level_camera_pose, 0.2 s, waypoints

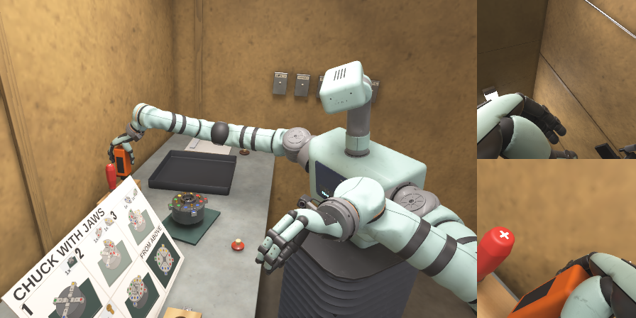R -398 505 1044, -2 100 0, -99 -2 13, 57, tips 13 -1 104, 18 69 105, 3 68 105. L 56 293 321, -66 58 -48, 36 81 47, 20, tips 13 -23 105, 17 -56 105, 3 -55 105. Base. Camera 678, 2 41 91, 100 -6 0
R400626511498600500401498513057t500500500i500500500m500500500 L514573330434558452536581547020t500500500i500500500m500500500 B500500500

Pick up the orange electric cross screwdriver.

R400626511498600500401498513052t500499500i500495500m500495500
